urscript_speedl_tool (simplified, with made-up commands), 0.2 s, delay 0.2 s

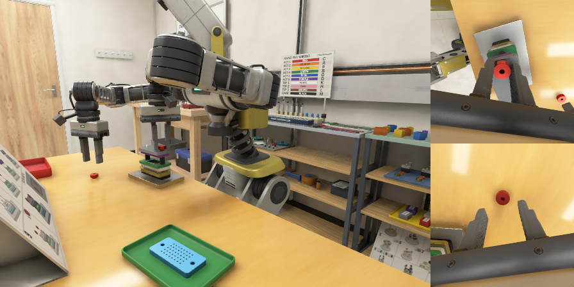R -388 225 789, 0 100 0, -92 0 39, 45. L -160 174 755, 1 100 -1, -94 1 -35, 23. Base. Camera 290, 0 22 98, 100 0 0

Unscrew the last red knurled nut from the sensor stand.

right: speedl(in_tool([0.000, 0.000, 0.000, 0.00, 0.00, 0.00]), a=5)
right: rq_move(152)
left: speedl(in_tool([-0.002, 0.000, 0.002, -0.01, 0.00, -2.08]), a=5)
left: rq_move(255)
set_base([0.000, 0.000, 0.00])
